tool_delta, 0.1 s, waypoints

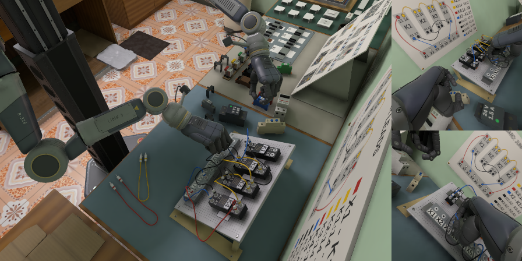R 44 655 408, 36 89 -26, 85 -43 -30, 0, tips 18 39 104, 20 50 106, 7 45 63, -10 43 56, -22 42 51. L 167 618 558, -9 92 -38, -39 32 86, 9, tips 18 -30 107, 18 -64 108, 6 -44 74, -10 -40 66, -21 -39 60. Base. Camera 734, -4 80 59, 100 5 0

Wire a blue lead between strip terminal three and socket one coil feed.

R498500509501499500501t502516492i503485491m500500500r500500500l501499501 L498499500500499499501t500501500i500500500m500500500r500499499l500500500 B500500500
